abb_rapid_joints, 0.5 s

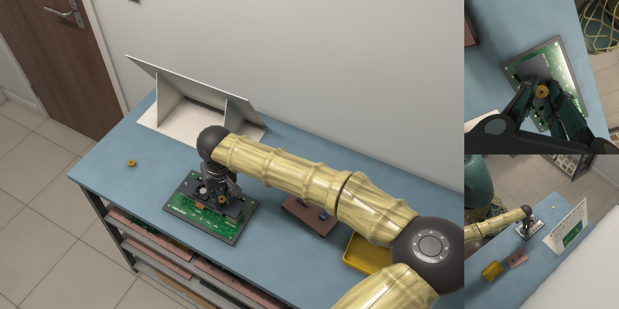R joints 125 40 59 115 -68 -75 -147, 657 -132 88, 0 -1 -100, -52 85 -1, 21. Torso joints 523. Base. Camera 129 -306 997, 59 15 -79, 22 -98 -3
MoveAbsJ [125.2,40.3,59.4,114.5,-68.4,-74.7,-147.1], vmax, fine, tool0;
g_MoveTo 21.4;
Set_torso [522.6];
Set_base [0.0,0.0,0.0];

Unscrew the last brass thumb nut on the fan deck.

MoveAbsJ [126.3,39.9,57.9,114.5,-67.6,-73.7,-139.6], vmax, fine, tool0;
g_MoveTo 29.5;
Set_base [0.1,0.0,0.0];
